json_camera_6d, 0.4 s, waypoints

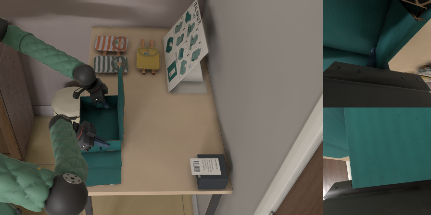R -225 149 1550, 75 38 54, -9 -75 65, 2. L -250 -14 1726, 32 58 75, -13 -75 64, 8. Camera 2097, 8 -67 -74
{"right": {"position": [-0.225, 0.149, 1.550], "rotation": [-0.657, 0.538, 0.529, -0.091, -0.752, 0.653], "gripper": 0.002}, "left": {"position": [-0.250, -0.014, 1.726], "rotation": [-0.937, 0.309, 0.166, -0.135, -0.754, 0.643], "gripper": 0.008}}

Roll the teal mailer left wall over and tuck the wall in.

{"right": {"position": [-0.225, 0.155, 1.553], "rotation": [-0.659, 0.540, 0.524, -0.086, -0.746, 0.660], "gripper": 0.000}, "left": {"position": [-0.249, -0.012, 1.726], "rotation": [-0.950, 0.280, 0.141, -0.138, -0.779, 0.612], "gripper": 0.005}}
